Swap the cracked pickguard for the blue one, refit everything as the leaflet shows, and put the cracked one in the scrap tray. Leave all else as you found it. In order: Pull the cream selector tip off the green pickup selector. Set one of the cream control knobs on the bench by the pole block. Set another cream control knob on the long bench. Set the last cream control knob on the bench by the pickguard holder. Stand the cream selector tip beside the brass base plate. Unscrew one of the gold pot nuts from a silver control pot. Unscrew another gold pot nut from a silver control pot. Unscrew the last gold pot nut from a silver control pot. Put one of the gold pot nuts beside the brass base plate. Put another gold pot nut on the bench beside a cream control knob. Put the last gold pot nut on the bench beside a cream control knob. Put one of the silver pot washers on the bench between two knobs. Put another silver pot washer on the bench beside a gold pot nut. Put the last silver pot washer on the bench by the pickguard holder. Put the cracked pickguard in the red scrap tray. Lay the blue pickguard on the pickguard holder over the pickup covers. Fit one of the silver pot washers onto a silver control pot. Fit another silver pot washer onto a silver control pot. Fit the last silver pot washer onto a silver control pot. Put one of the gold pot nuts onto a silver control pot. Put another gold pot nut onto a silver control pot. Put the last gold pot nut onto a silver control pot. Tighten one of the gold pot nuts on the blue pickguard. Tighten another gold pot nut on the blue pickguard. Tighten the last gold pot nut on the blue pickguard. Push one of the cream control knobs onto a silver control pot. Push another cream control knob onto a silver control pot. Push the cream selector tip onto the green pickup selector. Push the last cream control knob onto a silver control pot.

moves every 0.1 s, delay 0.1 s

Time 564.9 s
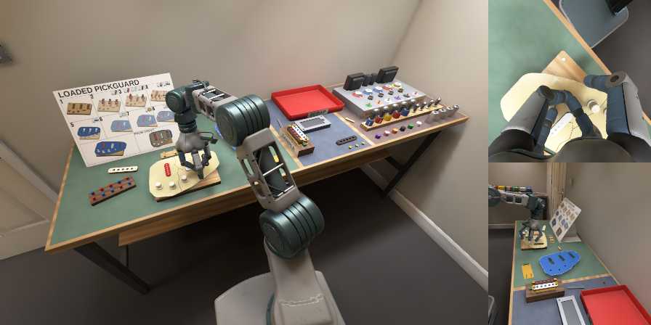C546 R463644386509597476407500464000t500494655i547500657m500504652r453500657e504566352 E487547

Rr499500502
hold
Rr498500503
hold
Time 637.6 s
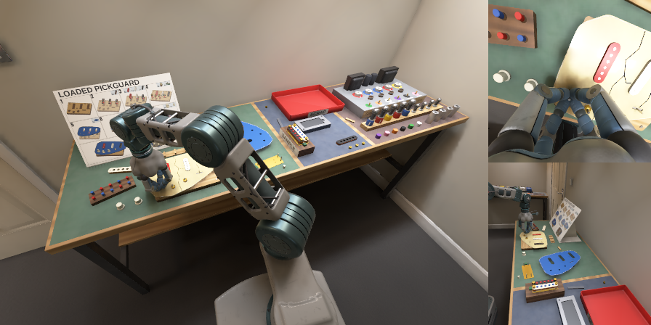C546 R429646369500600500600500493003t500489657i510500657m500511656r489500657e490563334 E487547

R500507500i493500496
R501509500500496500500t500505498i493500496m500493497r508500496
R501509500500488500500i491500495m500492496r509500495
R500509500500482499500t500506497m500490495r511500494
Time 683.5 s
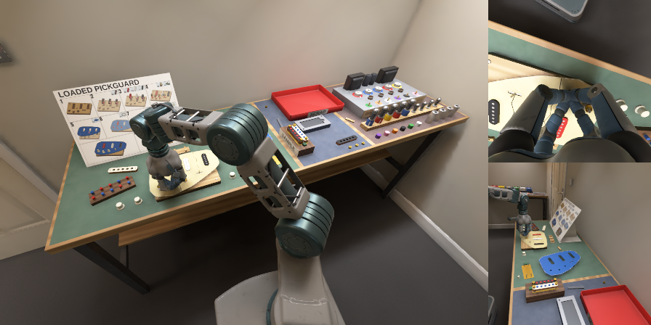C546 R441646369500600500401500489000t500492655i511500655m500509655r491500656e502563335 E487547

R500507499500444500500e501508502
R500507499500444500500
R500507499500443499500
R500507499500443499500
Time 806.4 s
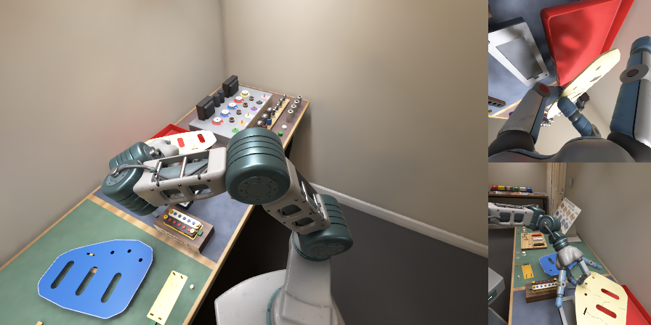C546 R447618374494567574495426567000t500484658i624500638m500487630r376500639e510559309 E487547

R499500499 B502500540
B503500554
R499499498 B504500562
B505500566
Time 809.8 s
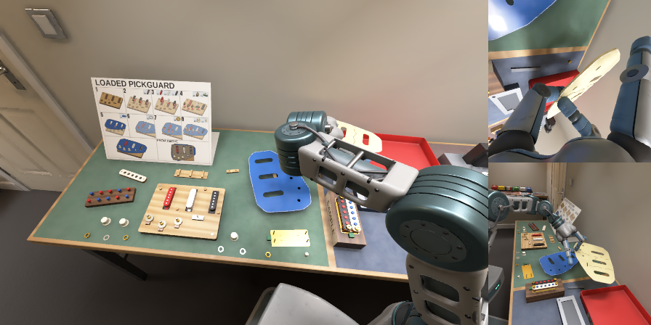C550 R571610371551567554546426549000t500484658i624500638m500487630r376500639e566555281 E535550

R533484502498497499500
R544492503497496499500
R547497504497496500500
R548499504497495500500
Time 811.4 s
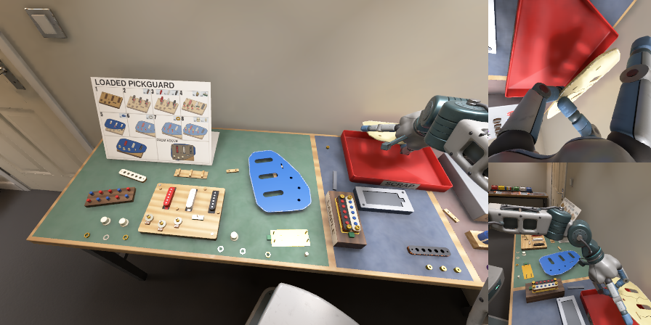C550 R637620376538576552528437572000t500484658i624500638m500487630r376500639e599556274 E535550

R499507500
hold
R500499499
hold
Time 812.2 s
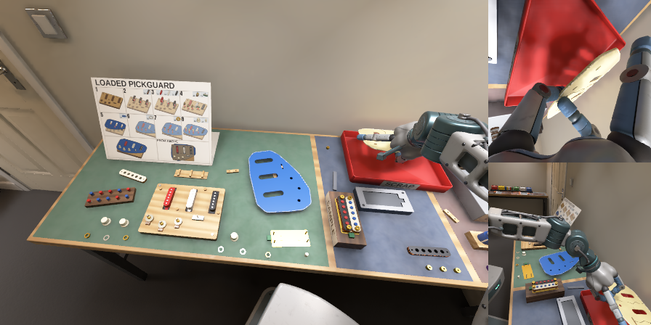C550 R636625373535577554527437572000t500484658i624500638m500487630r376500639e600556271 E535550

R500521496502497502500
R500523499
R500521499501499500500
R500516500
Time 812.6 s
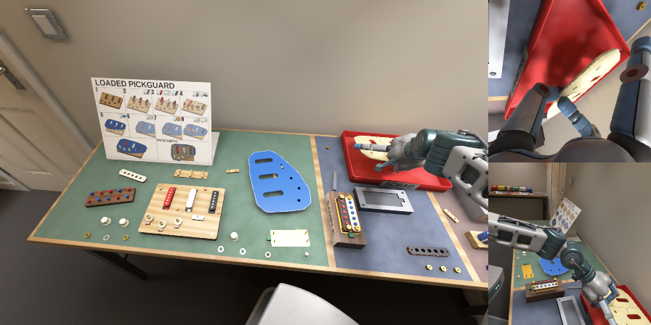C550 R636634373532576556526435572000t500484658i624500638m500487630r376500639e601557271 E535550

R500511500
hold
hold
hold
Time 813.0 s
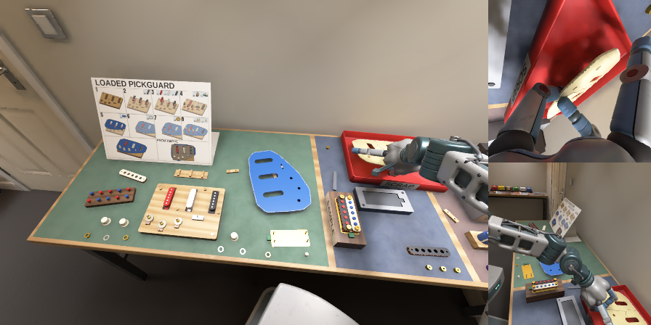C550 R636637373532576557526435572000t500484658i624500638m500487630r376500639e602558272 E535550

hold
R500500500t500495500m500505509
Rt500485496m500519517
Rt500485495
Rt500485494m500521515
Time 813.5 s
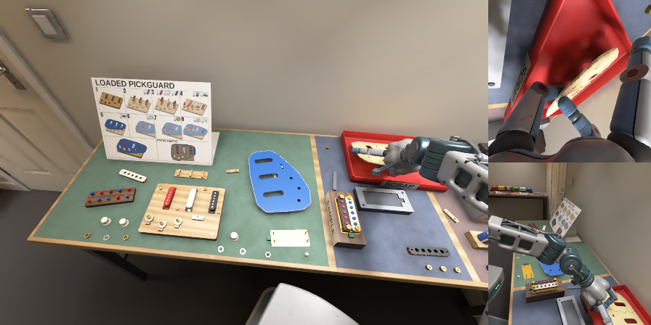C550 R636637373532576557526435572001t500475657i624500638m500496640r376500639e602558272 E535550

Rt500481495m500520510
Rt500482500m500518507
Rt500487506m500517504
Rt500495507m500515503
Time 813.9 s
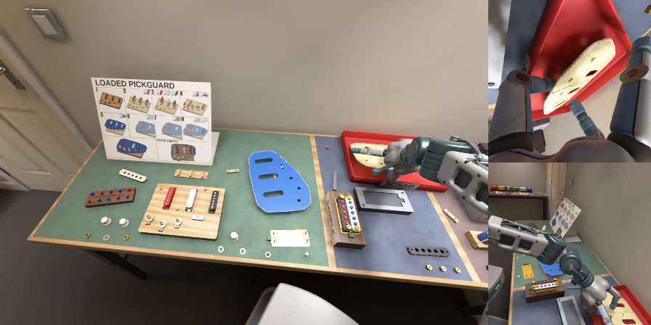C550 R636637373532576557526435572046t500453653i624500638m500518652r376500639e602558272 E535550

Rm500510502
hold
Rm500502500
hold
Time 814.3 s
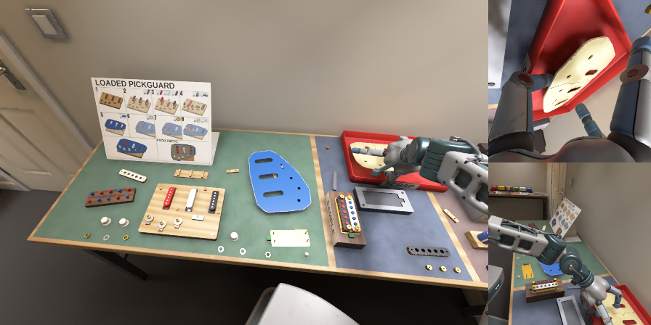C550 R636637373532576557526435572061t500450659i624500638m500530655r376500639e602558272 E535550

R500500500499500501500
R500502502494498504500
R501504504490496506500
R502505505488495508500t500499500
R502505505488495509500
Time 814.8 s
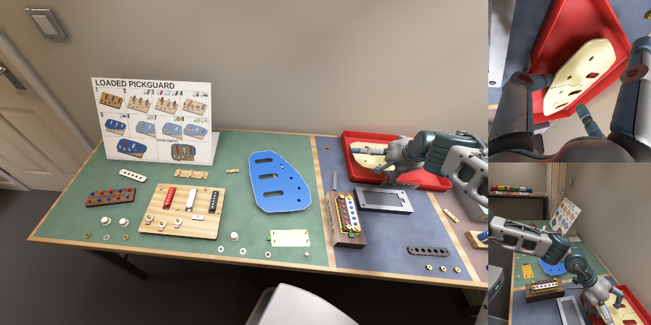C550 R636639373525583550527444579061t500450659i624500638m500530654r376500639e605560276 E535550

R502505505488495509500
R502505504488495508500
R501505501489497506500
R501506498489499504500t500499501m500500501
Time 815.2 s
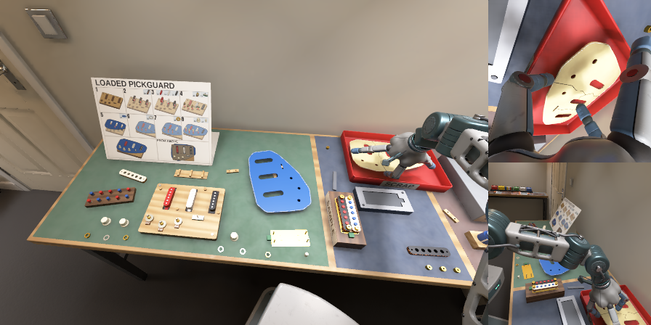C550 R636641375511593535527463589062t500449659i624500638m500530654r376500639e610564285 E535550

R500506497489500503500m500500502
R500506497489500503500
R500506497489500503500m500500502
R500507497489500503500
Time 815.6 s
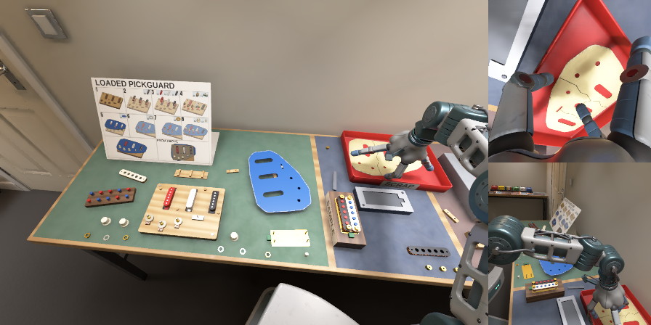C550 R636644373506598520528480594063t500448660i624500638m500530656r376500639e611567294 E535550

R500507497489500503500m500500501
R499506497489500503500
R499501497492501502500
R500496497496501501500
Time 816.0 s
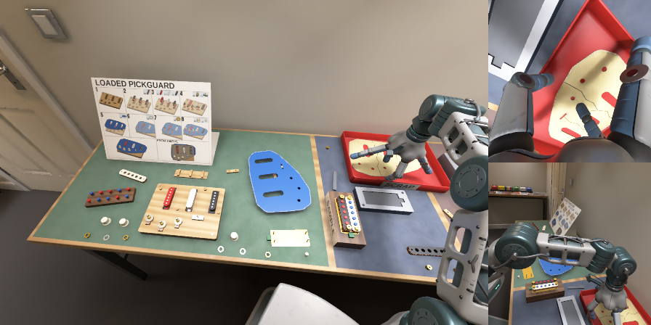C550 R636646371501600504528496596062t500449660i624500638m500531657r376500639e611572302 E535550

R500493497498500501500
R500492498t500499500
R500484501499500500500
R500475502t500499500
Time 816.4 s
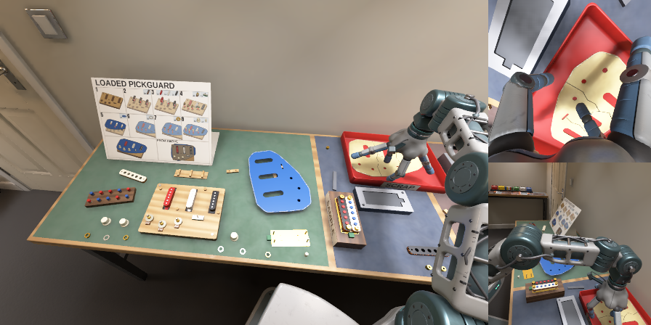C550 R636643370500600501529500596063t500448660i624500638m500531657r376500639e611571302 E535550

R500472503
R500474502
R500484501
R500494500
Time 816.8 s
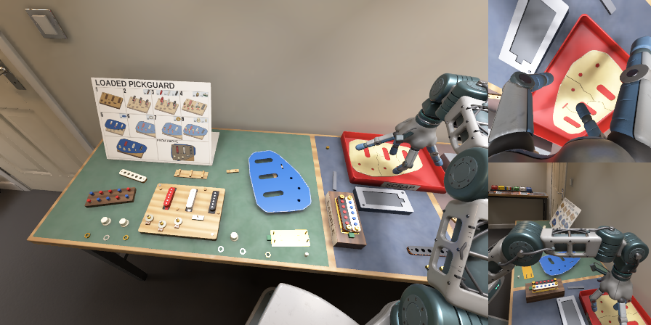C550 R636632371500600500529500596064t500448660i624500638m500531657r376500639e610569304 E535550

hold
hold
R500489500
R500476500
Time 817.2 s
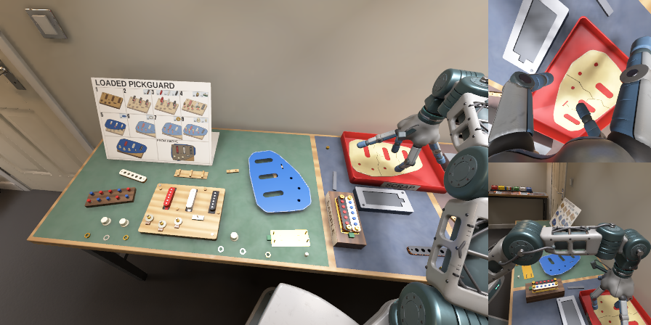C550 R636631371500600500529500596064t500448660i624500638m500531657r376500639e610569304 E535550

R500465500e489488508
R500461501e482485512
R498463501e487492513
R499469499e495502511
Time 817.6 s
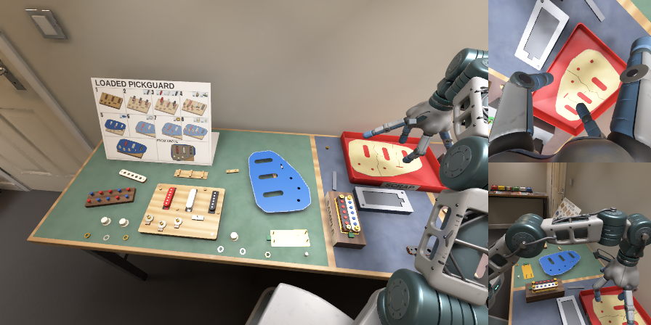C550 R636615371500600501529500596064t500448660i624500638m500531657r376500639e605565308 E535550

R502481498e500504507
hold
R500500500
hold
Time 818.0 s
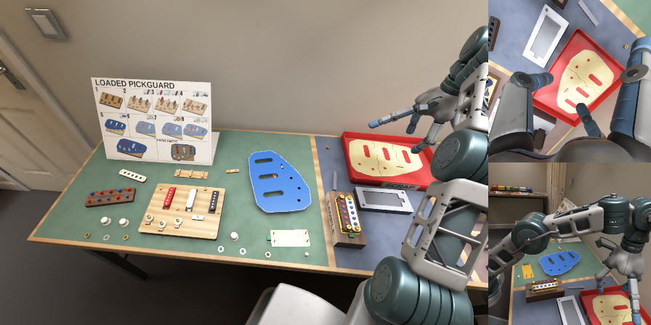C550 R636609371500600500529500596064t500448660i624500638m500531657r376500639e605566310 E535550

hold
B493500500
B486500500
B485500500
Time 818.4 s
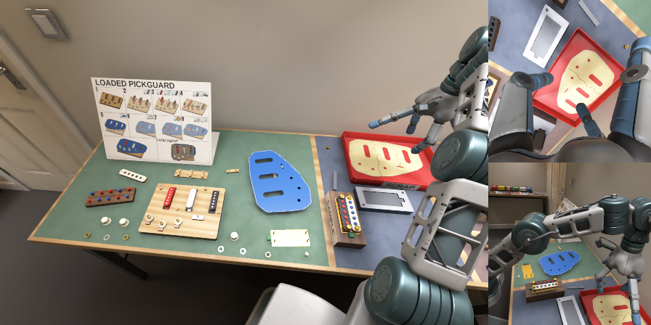C550 R636609371500600500529500596064t500448660i624500638m500531657r376500639e604566309 E535550

B492500499
B498500491
B499500476
B497500460
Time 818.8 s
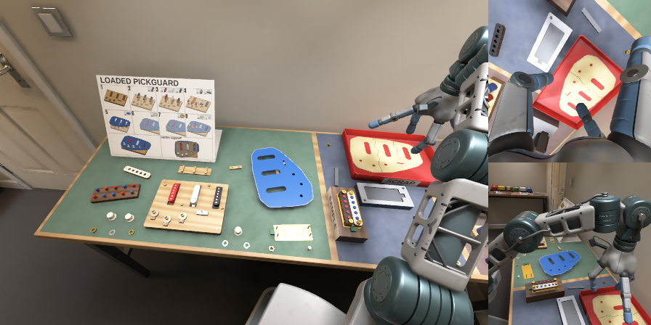C550 R636609371500600500529500596064t500448660i624500638m500531657r376500639e606566309 E535550

R502499498 B496500447
B496500439
B496500433
R501500499 B495500431
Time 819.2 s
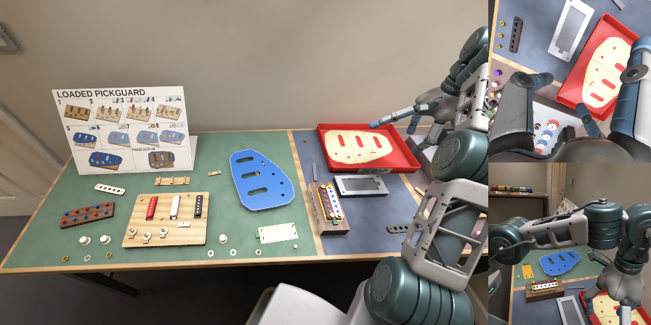C550 R636609371500600500529500596064t500448660i624500638m500531657r376500639e607566308 E535550

B495500433
B496500439
R499500501 B497500447
B497500459
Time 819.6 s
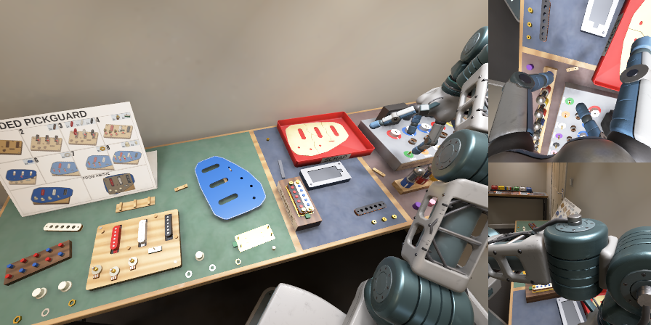C550 R636609371500600500529500596064t500448660i624500638m500531657r376500639e607566308 E535550

B498500474
R498499501 B498500490
R497500502 B493500499
B481500502
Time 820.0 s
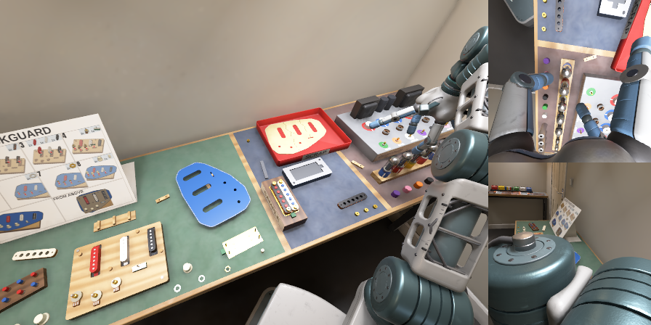C550 R636609371500600500529500596064t500448660i624500638m500531657r376500639e604566309 E535550

B467500501
B456500500
R500499499 B447500500
B443500500
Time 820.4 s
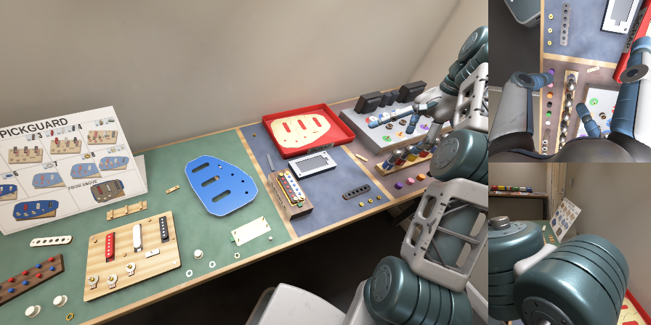C550 R636609371500600500529500596064t500448660i624500638m500531657r376500639e603566307 E535550

B442500500
B445500500
B452500500
B463500500
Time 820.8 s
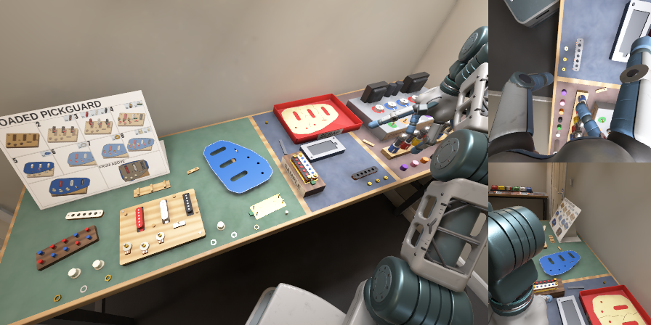C550 R636609371500600500529500596064t500448660i624500638m500531657r376500639e604566308 E535550

B476500500
B490500500
B498500505
B500500515
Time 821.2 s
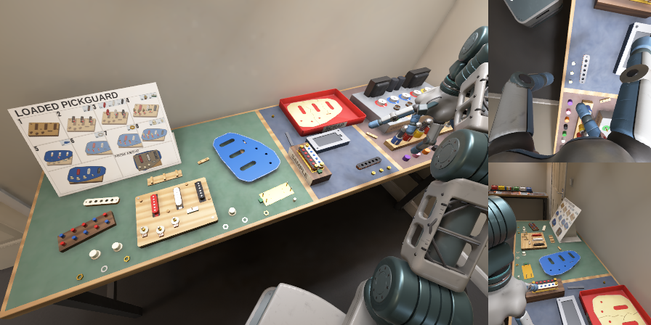C550 R636609371500600500529500596064t500448660i624500638m500531657r376500639e605566310 E535550

B498500529
R498499500 B497500541
R498499501 B497500550
R499500501 B496500557
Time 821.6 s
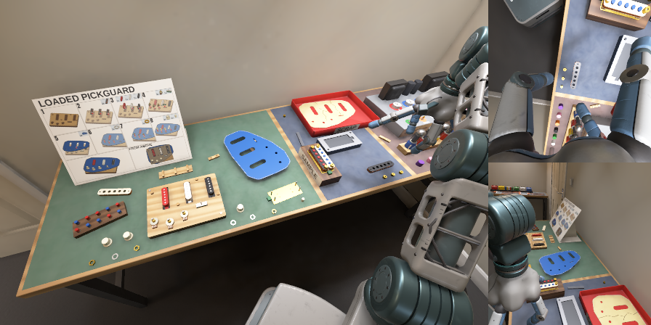C550 R636609371500600500529500596064t500448660i624500638m500531657r376500639e603566311 E535550

R499500500 B495500564
B495500569
B495500573
R500500501 B495500575
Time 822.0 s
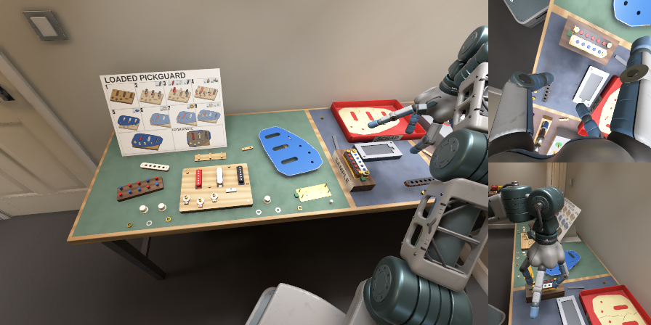C550 R635609371500600500529500596064t500448660i624500638m500531657r376500639e602566311 E535550

B494500576
B494500574
R500500499 B495500570
B496500564
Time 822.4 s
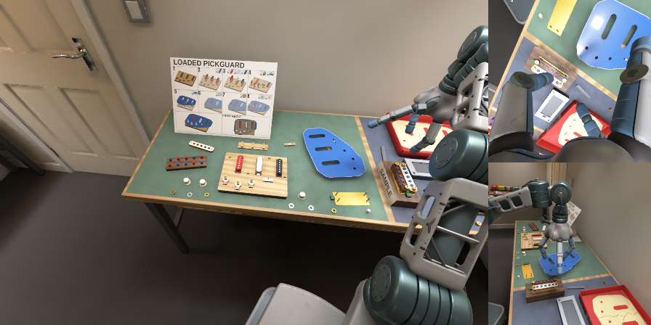C550 R635609372500600500529500596064t500448660i624500638m500531657r376500639e602566312 E535550

B496500557
B496500549
B497500540
R501500499 B498500529
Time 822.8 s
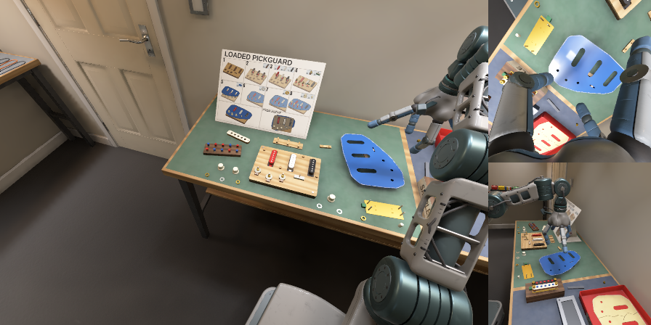C550 R635609371500600500529500596064t500448660i624500638m500531657r376500639e603566311 E535550

R502500499 B498500517
R503500499
hold
hold
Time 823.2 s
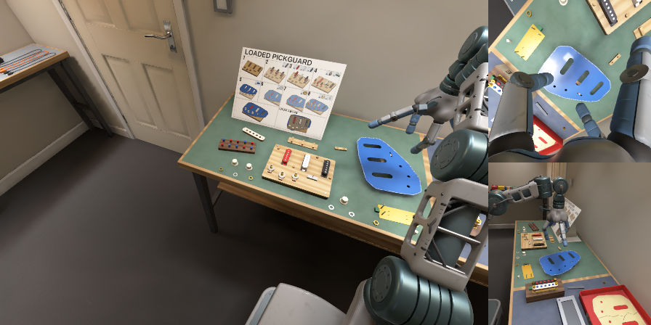C550 R636609371500600500529500596064t500448660i624500638m500531657r376500639e605566310 E535550

hold
hold
hold
E497499
E479496
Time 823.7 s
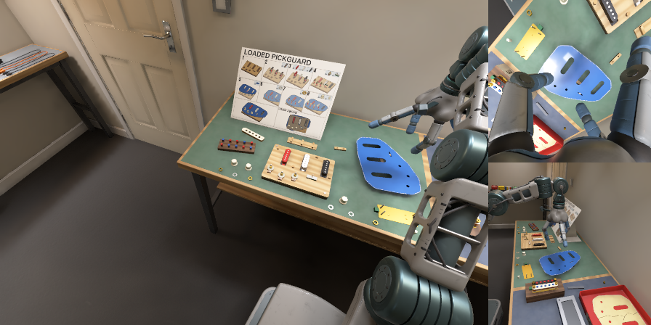C550 R636609371500600500529500596064t500448660i624500638m500531657r376500639e605566310 E535550

E449491
E417486
E395482
E391482
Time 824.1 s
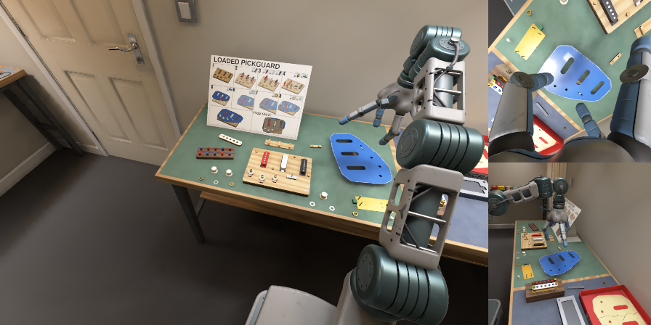C548 R599610398500600500505500600064t500448660i624500638m500531657r376500639e584567331 E521548

E405484
E436489
hold
hold
